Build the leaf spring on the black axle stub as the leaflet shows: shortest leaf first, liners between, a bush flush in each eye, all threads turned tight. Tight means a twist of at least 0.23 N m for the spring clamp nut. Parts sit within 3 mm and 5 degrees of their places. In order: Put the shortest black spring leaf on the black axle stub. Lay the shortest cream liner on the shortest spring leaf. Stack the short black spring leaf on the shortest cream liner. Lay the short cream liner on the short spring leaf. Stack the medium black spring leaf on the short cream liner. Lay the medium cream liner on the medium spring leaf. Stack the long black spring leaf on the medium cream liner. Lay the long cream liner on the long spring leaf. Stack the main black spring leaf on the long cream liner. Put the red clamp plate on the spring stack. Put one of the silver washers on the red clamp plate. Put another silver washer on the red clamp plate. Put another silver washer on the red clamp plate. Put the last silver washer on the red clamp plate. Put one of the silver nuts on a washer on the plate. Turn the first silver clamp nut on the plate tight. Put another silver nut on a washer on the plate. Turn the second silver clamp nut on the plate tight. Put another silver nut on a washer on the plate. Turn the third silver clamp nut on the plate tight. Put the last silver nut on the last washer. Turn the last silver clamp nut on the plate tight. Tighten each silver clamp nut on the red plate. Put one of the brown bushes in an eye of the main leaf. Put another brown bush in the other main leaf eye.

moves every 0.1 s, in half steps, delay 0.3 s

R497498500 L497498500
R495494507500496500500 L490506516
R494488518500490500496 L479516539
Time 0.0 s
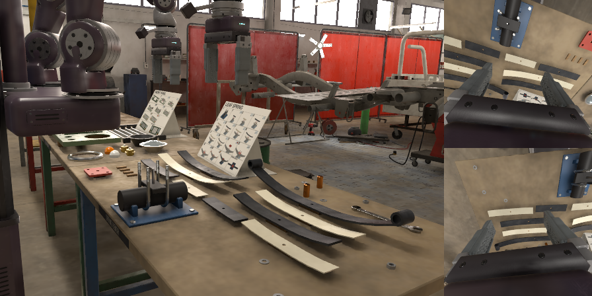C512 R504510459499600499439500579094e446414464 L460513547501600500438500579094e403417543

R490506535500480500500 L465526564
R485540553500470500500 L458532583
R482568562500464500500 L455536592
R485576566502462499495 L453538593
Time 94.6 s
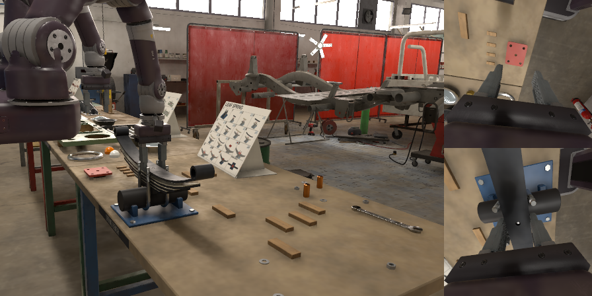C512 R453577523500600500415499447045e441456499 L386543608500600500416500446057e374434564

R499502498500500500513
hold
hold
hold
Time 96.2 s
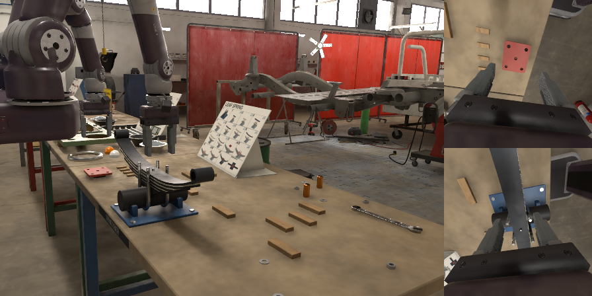C512 R462560507500600501415500447058e443440483 L384569612500600499415499447083e376452579

R549468403 L495564504
R547468404499500498500 L498532501
R547468404 L500510497502502499500
R549470403 L499498496
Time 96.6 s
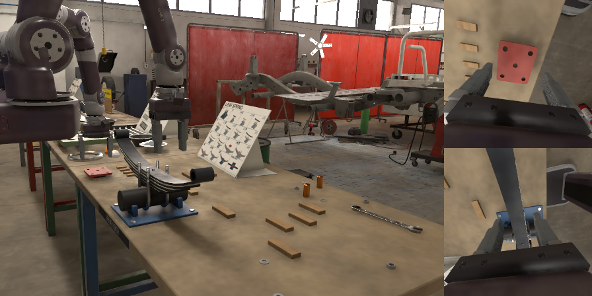C512 R471554489500600501415500448058e447434469 L382590615499600499415499447093e376469587

R547470407
R540474418
R532478436
R517488462
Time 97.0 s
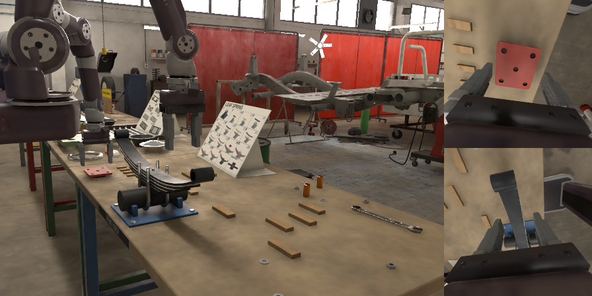C512 R482547467500600502415501447058e449429453 L382594615500600500415500448093e376473589

hold
hold
hold
L500520506502498499500
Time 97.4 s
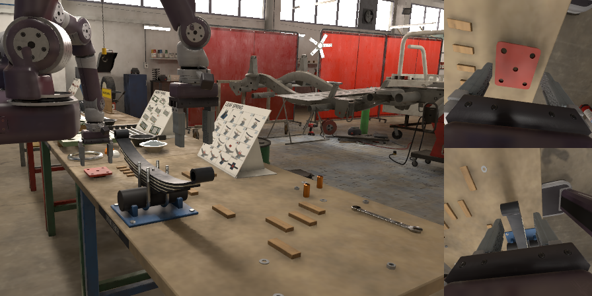C512 R488543457500600501415501448058e449428449 L382594615500600500415500448093e376473589

L501538510
L499542508
L498532504
L500518500
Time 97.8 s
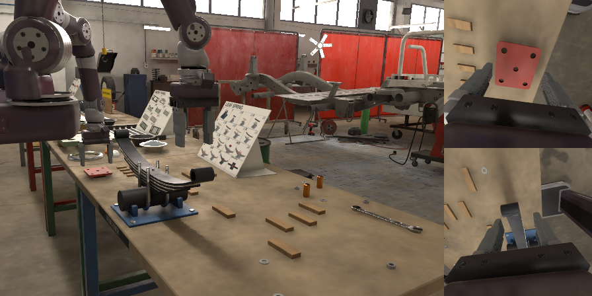C512 R488543457500600501415500448058e449428449 L382597616500600500415500447093e376477590

R499498496
hold
hold
L499498498500500500460
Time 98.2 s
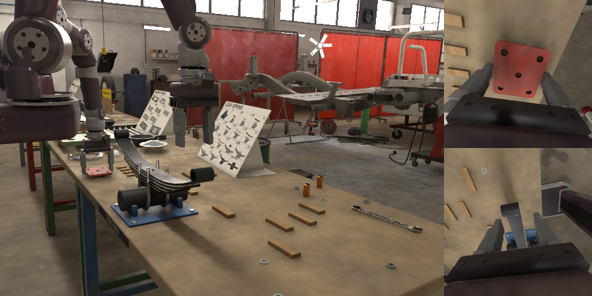C512 R488543457500600501415500448058e449428449 L382603617501600500415500447093e377482591

L499498498500500500460
L499498498500500500460
L499498498500500500490
L499498498500500500490
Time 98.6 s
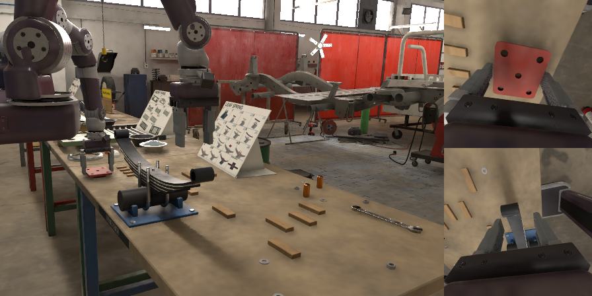C512 R488543457500600501415500448058e449428449 L382603617500600500415500447087e377482591

L499498498500500500490
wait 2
L500472497
L503442495
L511412485
L518394472
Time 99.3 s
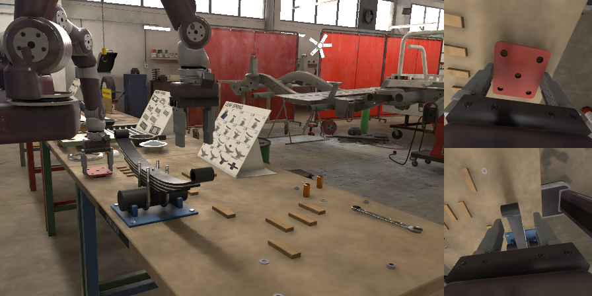C512 R488543457500600501415500448058e449428449 L382603617500600500415500447088e377480591

L526388462
L530392458500500500500
L531396460
L531396460
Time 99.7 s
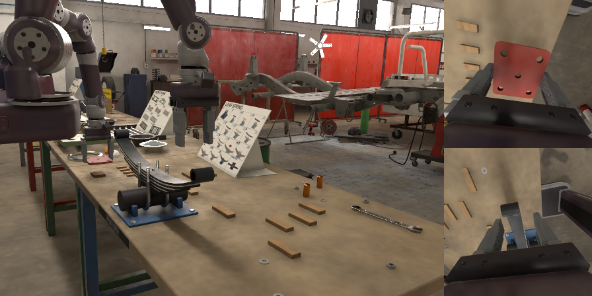C512 R488543457500600500415500448058e449428449 L385585613500600501415501447088e378462584

L532396457
L535402452
L546426437
L557456422
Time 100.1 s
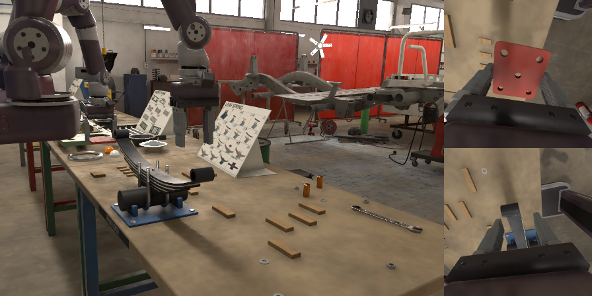C512 R488543457500600500415500448058e449428449 L391564605500600501415501447088e380444571

L565482413
L568492410
L569494409
L568496407
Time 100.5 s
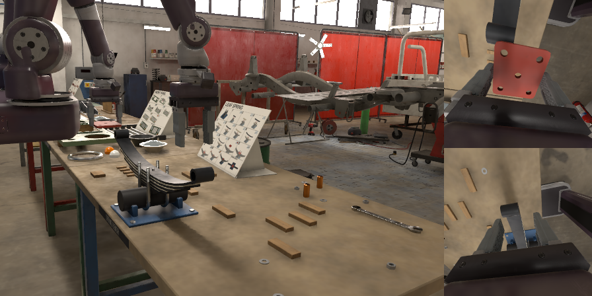C512 R488543457500600500415500448058e449428449 L401552591500600501415501447088e385435558

L568496407
L567500409499502498500
L565508410
L566518411
